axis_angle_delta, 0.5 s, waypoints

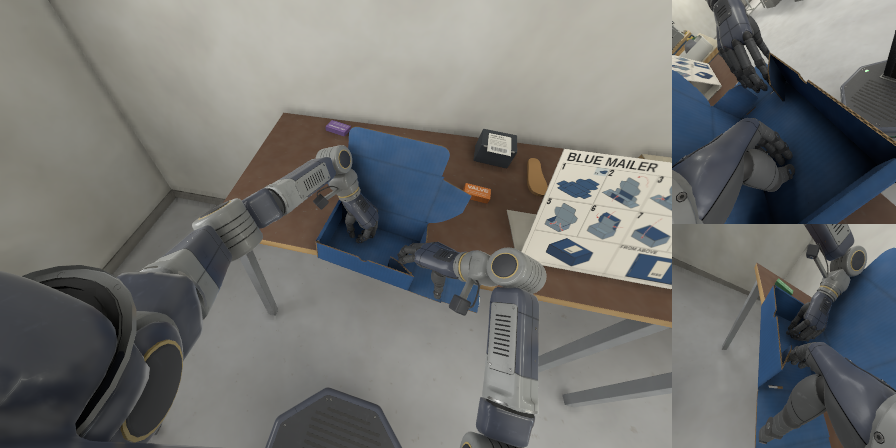R 460 -77 832, 6 10 -99, 49 86 11, 96, tips 15 -13 123, 21 102 125, 4 107 125, -12 107 121, -28 104 102. L 560 104 798, -2 13 -99, 21 97 13, 6, tips 15 -36 124, 21 -58 125, 4 -57 125, -13 -58 122, -27 -60 109. Base. Camera 101 22 1438, 59 18 -78, 30 -96 0

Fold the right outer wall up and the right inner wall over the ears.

right position: -3.4 -6.1 1.3; rotation: 0.50 -0.44 -0.75 28.9; thumb: 0.0 0.0 0.0; index: 0.0 0.2 0.0; middle: 0.0 0.1 0.0; ring: 0.0 0.0 0.0; little: 0.0 0.0 0.0
left position: -0.1 0.3 -1.5; rotation: 0.94 0.34 0.00 1.0; gripper: 1.9; thumb: 0.0 0.0 0.0; index: 0.0 -1.1 0.3; middle: -0.1 -1.5 0.5; ring: 0.0 0.0 0.0; little: 0.0 0.0 0.0
